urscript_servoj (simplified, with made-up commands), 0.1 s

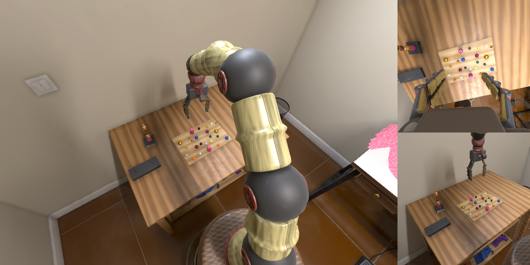R joints -6 26 20 78 0 56 -4, 684 69 267, -1 0 -100, 17 -99 0, 96. Torso joints 256. Base. Camera 52 180 977, 57 -11 -81, -18 -98 0
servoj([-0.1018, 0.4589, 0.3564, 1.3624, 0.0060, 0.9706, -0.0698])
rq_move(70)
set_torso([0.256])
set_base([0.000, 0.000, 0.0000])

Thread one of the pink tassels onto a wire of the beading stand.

servoj([-0.1121, 0.5419, 0.3761, 1.3162, 0.0000, 0.9079, -0.1254])
rq_move(138)
